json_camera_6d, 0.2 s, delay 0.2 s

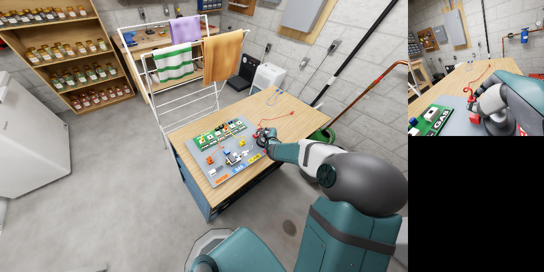R 321 -31 791, -38 -19 91, 86 -42 27, 1, tips 15 35 124, 16 58 126, 7 45 63. Base. Head 58 52. Camera 684, 0 -62 -79
{"arm": {"position": [0.321, -0.031, 0.791], "rotation": [-0.333, -0.886, -0.324, 0.863, -0.425, 0.275], "gripper": 0.001, "thumb": [0.015, 0.035, 0.124], "index": [0.016, 0.058, 0.126], "middle": [0.007, 0.045, 0.063]}, "base": [0.000, 0.000, 0.000], "head": [1.013, 0.908]}

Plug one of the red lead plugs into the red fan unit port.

{"arm": {"position": [0.321, -0.026, 0.799], "rotation": [-0.351, -0.877, -0.328, 0.857, -0.442, 0.264], "gripper": 0.000, "thumb": [0.018, 0.052, 0.119], "index": [0.019, 0.042, 0.120], "middle": [0.007, 0.045, 0.062]}, "base": [0.000, 0.000, 0.000], "head": [1.010, 0.907]}
